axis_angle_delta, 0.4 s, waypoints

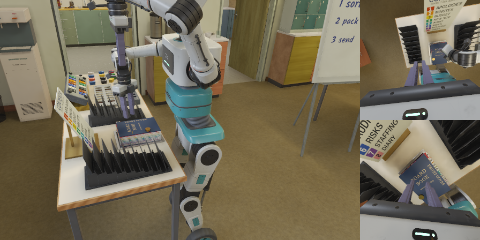R 336 -36 945, -5 5 -100, -72 -69 0, 38. L 361 146 1267, 0 0 -100, 6 -100 0, 14. Base. Camera 425 1107 1540, -26 -83 -49, -96 29 3

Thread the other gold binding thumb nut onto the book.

right position: 12.8 -7.9 3.4; rotation: 0.90 0.30 0.30 2.5
left position: 0.0 0.0 0.0; rotation: 0.55 0.81 -0.22 0.1
base: 0.0 0.0 0.0
